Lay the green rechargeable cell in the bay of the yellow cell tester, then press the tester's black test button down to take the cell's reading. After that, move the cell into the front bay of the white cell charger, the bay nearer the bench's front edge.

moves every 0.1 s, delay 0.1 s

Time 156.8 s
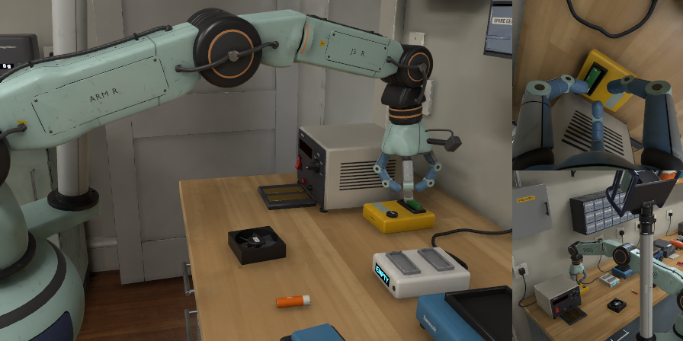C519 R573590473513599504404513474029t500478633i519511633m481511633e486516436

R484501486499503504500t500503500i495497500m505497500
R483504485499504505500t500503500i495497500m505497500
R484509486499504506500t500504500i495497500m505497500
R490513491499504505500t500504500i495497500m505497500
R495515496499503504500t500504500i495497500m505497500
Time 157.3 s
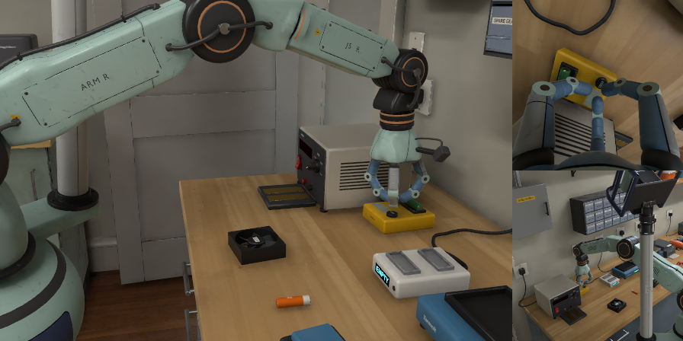C519 R564593465505600501402505480013t500483633i512507633m488507633e484507431

R498512499499502504500t500505500i495497500m505497500
R499509499499502503500t500505500i495497500m505497500
R500507500t500505500i495497500m505497500
R500505500t500505500i497498499m504498499
R501505500t500505500i497499499
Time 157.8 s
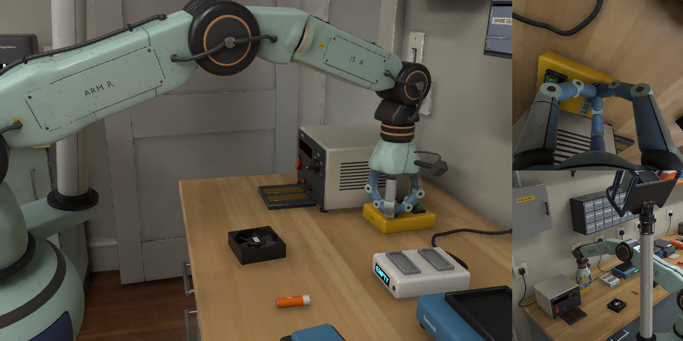C519 R563597465500600500401500483000t500490633i507503634m493503634e486512432

Rt500501499m503499498
Rt500503497i494497496m506497496
Rt500505496i491495494m509495494
Rt500506496i490495493m510495493
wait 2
R501500500500499500500t500504496i492496494m508496494
R501495501500499499500t500496498i501501497m499501497
R503489502501499498500t500488501i511507499m489507499
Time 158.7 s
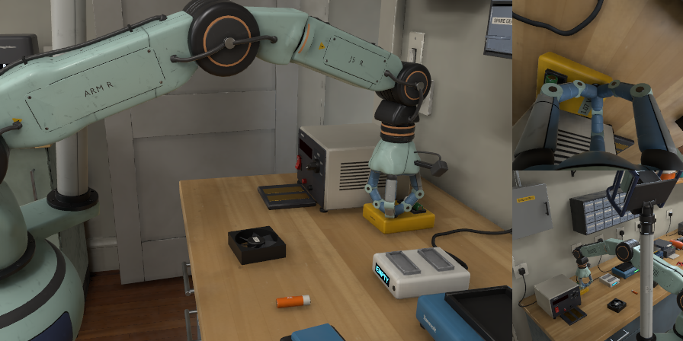C519 R563597465500600500401500483000t500491633i507503633m493503633e486512432

R505485504501498497500t500486501i514510500m486509500
R508485507500497497500t500489501
R513487510500497497500
R517493513501497497500
R518500514501498496500
